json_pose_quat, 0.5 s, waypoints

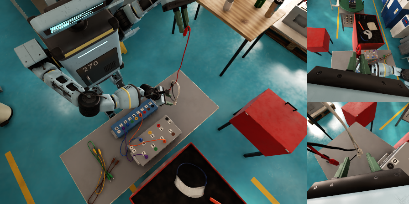R 488 229 189, 39 58 -71, 84 -54 2, 50. L 438 266 704, 69 -18 -71, -25 -97 0, 11. Base. Camera 734 -132 1149, -29 26 -92, 63 77 2
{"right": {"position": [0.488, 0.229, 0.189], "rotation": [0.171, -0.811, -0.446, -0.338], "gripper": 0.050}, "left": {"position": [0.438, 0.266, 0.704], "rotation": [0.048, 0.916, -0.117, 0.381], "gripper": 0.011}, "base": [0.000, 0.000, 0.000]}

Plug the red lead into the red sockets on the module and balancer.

{"right": {"position": [0.511, 0.264, 0.189], "rotation": [0.171, -0.811, -0.446, -0.339]}, "left": {"rotation": [0.048, 0.916, -0.117, 0.382], "gripper": 0.000}}
